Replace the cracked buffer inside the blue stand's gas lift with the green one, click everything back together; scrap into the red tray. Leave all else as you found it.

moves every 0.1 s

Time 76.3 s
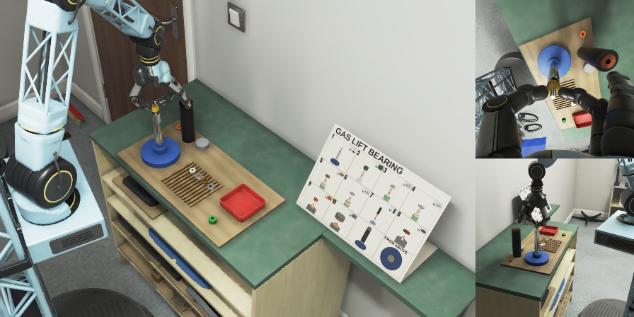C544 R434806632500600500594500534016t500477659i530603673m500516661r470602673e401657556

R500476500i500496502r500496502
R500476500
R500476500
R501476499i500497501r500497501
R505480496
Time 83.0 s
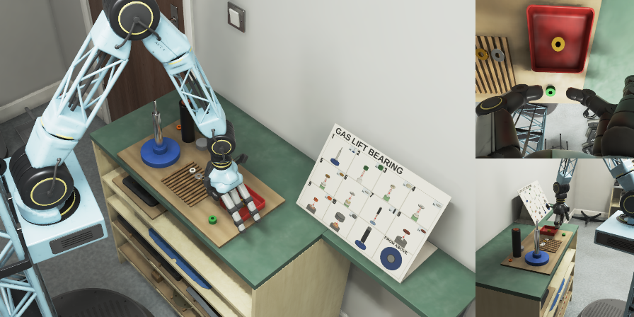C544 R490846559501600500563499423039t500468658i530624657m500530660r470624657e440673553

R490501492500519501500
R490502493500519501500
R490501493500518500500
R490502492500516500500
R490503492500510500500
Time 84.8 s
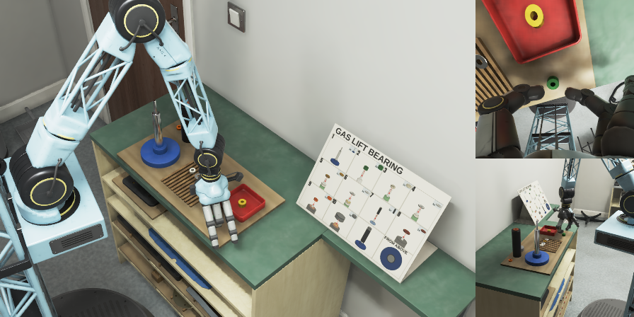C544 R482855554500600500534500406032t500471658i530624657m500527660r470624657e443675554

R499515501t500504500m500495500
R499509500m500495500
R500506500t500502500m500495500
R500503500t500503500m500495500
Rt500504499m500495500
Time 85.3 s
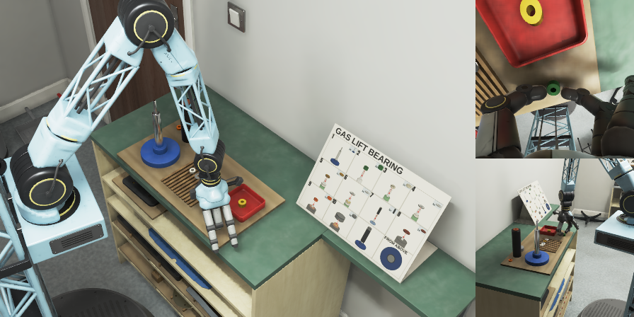C544 R482859554500600500534500406022t500475658i530624657m500520660r470624657e448679554

Rm500495500
Rt500504499m500495500
Rt500504500m500495500
Rt500500499m500499500
Rt500501499i500497503m500496498r500497503
Rt500502498i500494505m500495497r500494505
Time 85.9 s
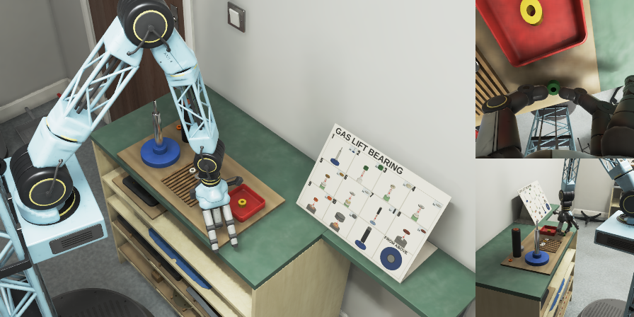C544 R482858554500600500534500406016t500477658i530624657m500517660r470624657e448679554

Rt500504498i500493506m500494497r500493506
Ri500492506r500492506
Ri500492506r500492506
Rt500505498i500492506m500493497r500492506
Ri500492505m500492497r500492505
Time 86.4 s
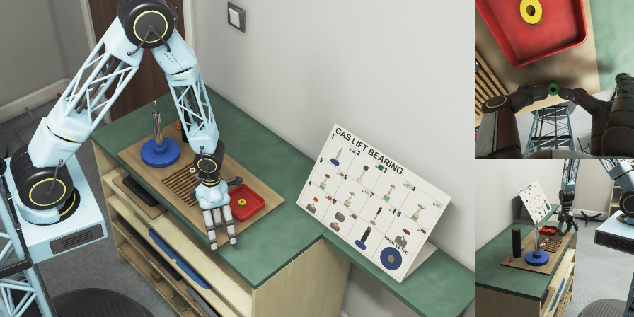C544 R482859554500600500534500406016t500477658i530613666m500516660r470613666e448679554

Ri500492505m500492496r500492505
R500499500t500506497i500492505r500492505
R500496500i500492505r500492505
R500493500i500492505m500492496r500492505
hold
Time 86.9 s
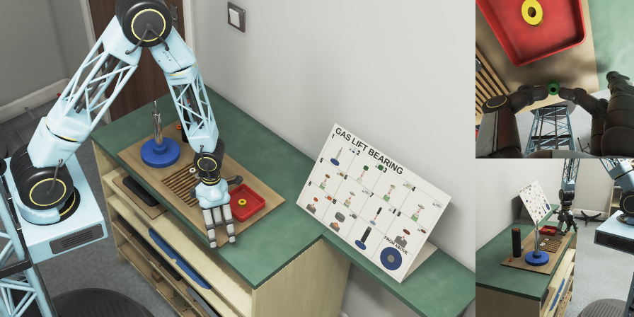C544 R482857554500600500534500406015t500477658i530601674m500516660r470601674e446678554

R499497500
R498493503
R495485508500499500500
R490478516500493500500
R486473523500487501500
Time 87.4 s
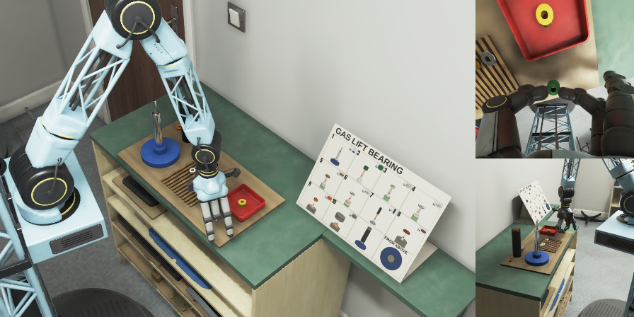C544 R480851558500600500538500407015t500477658i530598676m500516660r470598675e439673555

R485471526500483501500
R484472527500482500500
R483473528500482500500
R483473528500482501500
R483473528500482501500
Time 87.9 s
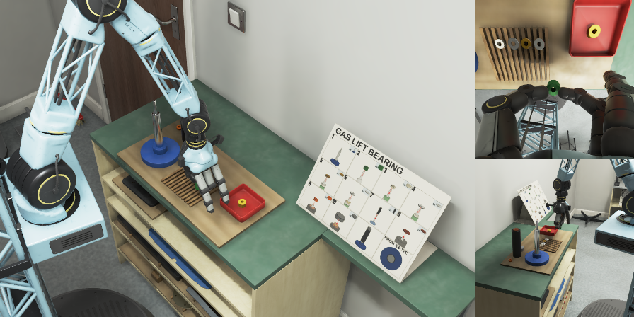C544 R470835573500600500566500425015t500477658i530598676m500516660r470598676e420663556

R483474528500482500500
R483474529500482500500
R483474529500483501500
R483474529500483501500
R483474529500482501500
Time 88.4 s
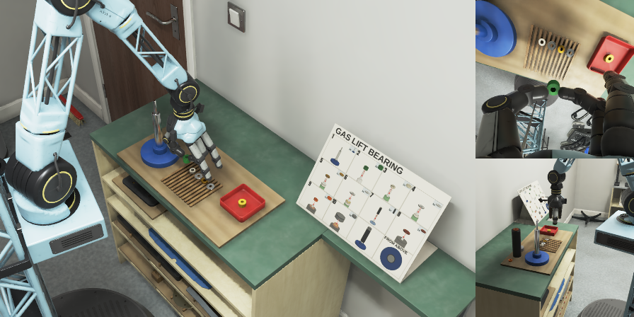C544 R461821588500600500587500451015t500477658i530598676m500516660r470598676e405657552

R482474530500482500500
R483475530500482500500
R482476529500482501500
R483476529500482501500
R482475530500482501500
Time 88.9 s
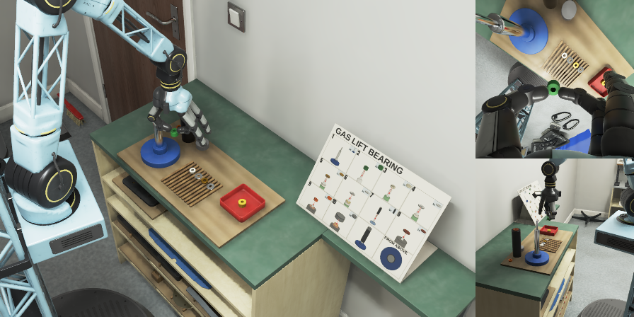C544 R451807604500600500599500483015t500477658i530598676m500516660r470598676e396654547

R482475530500483501500
R482476530500483501500
R482477530501482501500
R482477531501482500500
R482478530500483500500
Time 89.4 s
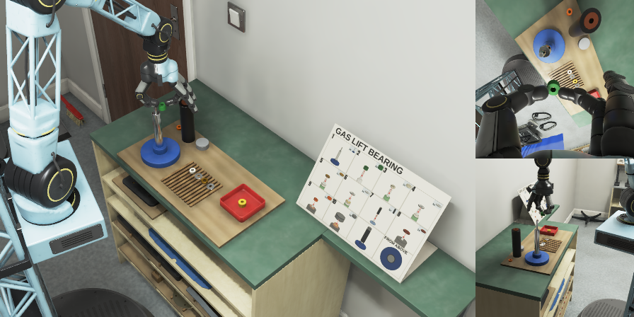C544 R441794621500600500599500517015t500477658i530598676m500516660r470598676e391653545

R484482527500485501500
R486487523500488501500
R490492516
R493496511500498500500
R497499506
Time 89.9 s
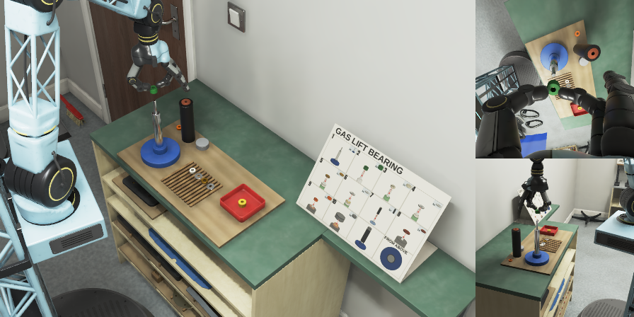C544 R434787631500600499594500534015t500477658i530598676m500516660r470598676e390653547

R499501503
hold
hold
R500500500
hold
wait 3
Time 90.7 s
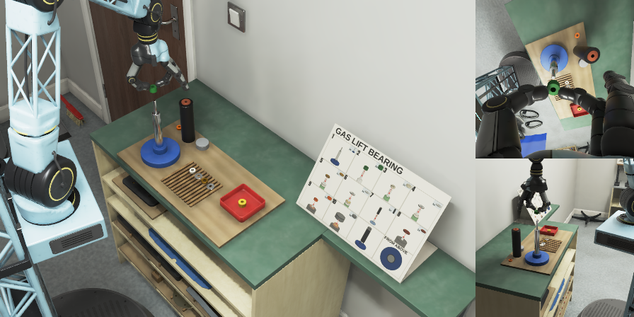C544 R434788632500600500594500534015t500477658i530598676m500516660r470598676e390653548

R500510499
R499520499
R500521500
R500516500
R500510499
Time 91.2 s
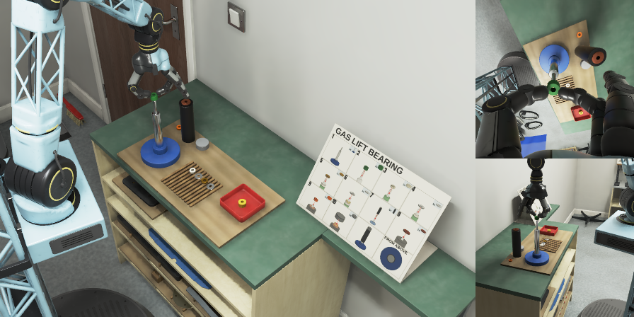C544 R434796632500600499594500534015t500477658i530598676m500516660r470598676e392655552

R500507499
R500506500
R500505500
R500503500
hold
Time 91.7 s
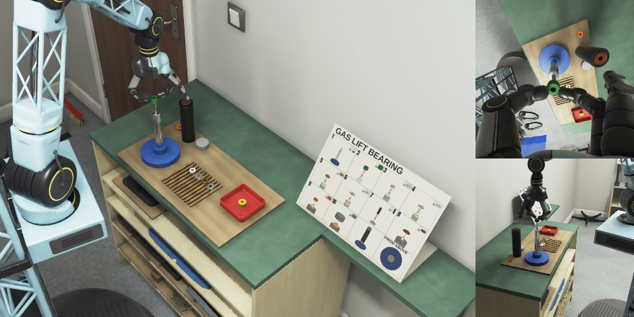C544 R434799632500600500594500534015t500477658i530598676m500516660r470598676e393655554

hold
hold
R500512500
R500523500
R500525500
R500519499
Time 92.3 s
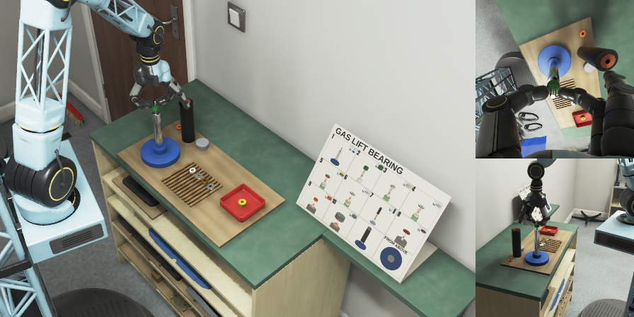C544 R434807632500600499594500534015t500477658i530598676m500516660r470598676e396657559

R500513499501500500500
R500509500
hold
hold
R500500500
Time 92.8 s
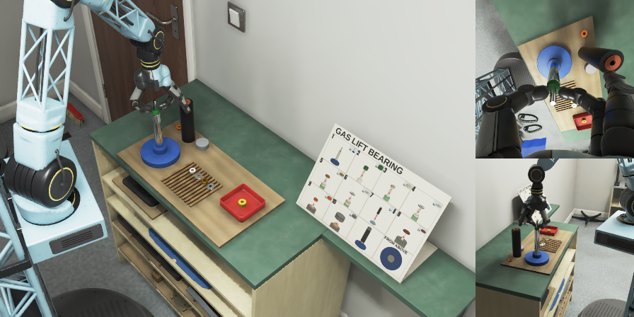C544 R434811632500600500594500534016t500477658i530598676m500516660r470598676e397658561

hold
hold
hold
Rt500503499m500495498
R500501500t500499500m500499500
Rm500501500
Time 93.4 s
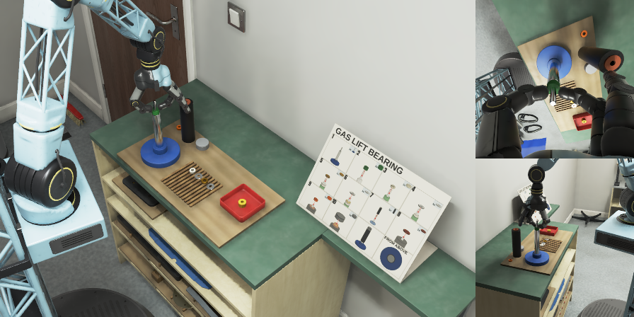C544 R434811632500600500594500534016t500477658i530598676m500516660r470598676e397658561

R500500500t500499500
R500497500t500499500m500502500
R500490500t500498500m500502500
R500474500t500495500i500512493m500507500r500512493
R501462499t500492500i500515491m500510500r500516491
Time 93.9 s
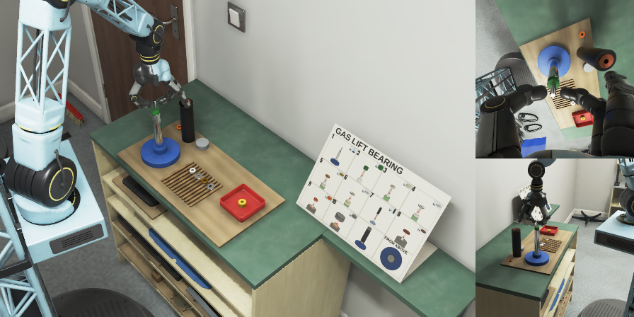C544 R434803633500600500594500534023t500474658i530603673m500521660r470603673e395657558

R504466496t500494500i500516490r500516490
R508479493t500497500i500513490r500513491
R515492489499498501500i500512491r500510492
R521501484499496500500i500510492r500509493
R527513478500494500500t500501500r500506494
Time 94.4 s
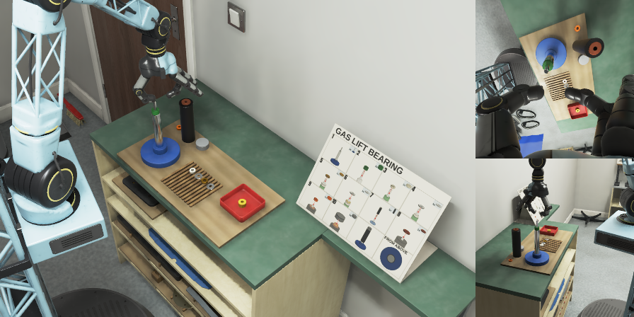C544 R440796628500600500593500537035t500469658i530622659m500528660r470621661e394654550

R531523475500492500500
R531531476500491500500r500503497
R528536478500492500500
R525540481500492500500r500505496
R522543482500491499500r500505496
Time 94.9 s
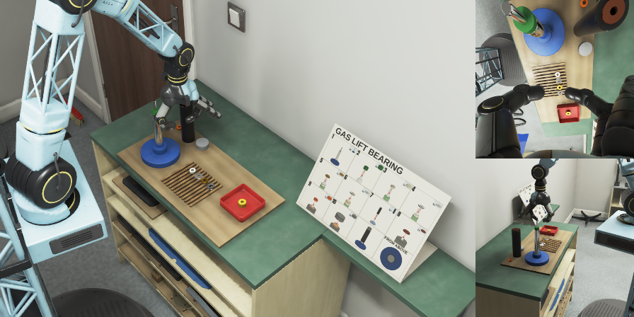C544 R457815615499600500585501552034t500470658i530624657m500528660r470623659e406659556

R518545485500491499500
R514546488500492499500r500501499
R511548491500492499500r500501499
R508547493501492500500
R504538496501493500500
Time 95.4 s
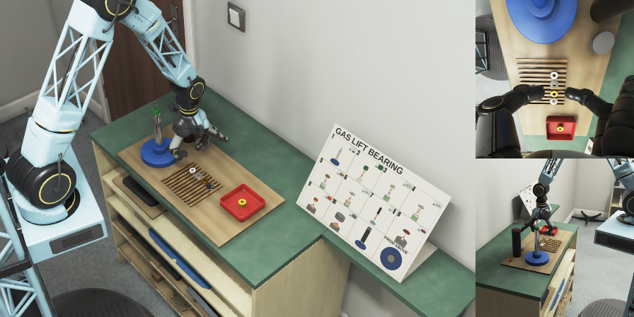C544 R463841610499600500576501565034t500470658i530624657m500528660r470624658e424670567

R502528498500496499500
R500519499500498499500
R499513499
R500507499
R500504500
